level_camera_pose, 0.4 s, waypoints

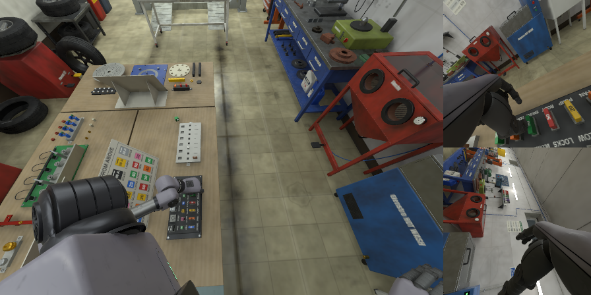R 507 493 -138, 95 30 -3, 19 -52 84, 96, tips 15 -12 123, 26 105 124, 5 106 125, -16 106 122, -40 102 103. L -143 844 184, -1 100 1, -96 -1 -26, 18, tips 15 -24 124, 23 -71 125, 5 -43 74, -11 -40 66, -27 -38 59. Base. Camera 1763, 0 87 49, 100 0 0
R627623215595530497519448584096t500500500i500500500m500500500r500500500l500500500 L464711296499600501404499474018t500500500i500500500m500500500r500500500l500500500 B500500500

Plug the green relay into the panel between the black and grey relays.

L464705296500600500404500473020t500502500m500499499r500500499
